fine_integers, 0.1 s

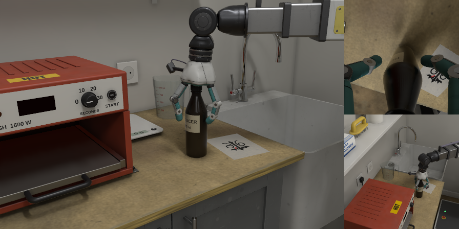R 444 434 114, 6 7 -100, -17 -98 -8, 72, tips 0 -45 146, 38 22 146, -37 22 146. Camera -254 979 401, 79 -53 -31, -56 -82 -2
44418,43386,11437,-30562,2714,-843,7184,0,-4469,14584,3815,2167,14593,-3743,2157,14592

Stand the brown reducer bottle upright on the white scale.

44326,43218,11841,-29925,1069,-1797,7254,0,-4569,14684,4015,2267,14693,-3943,2257,14692
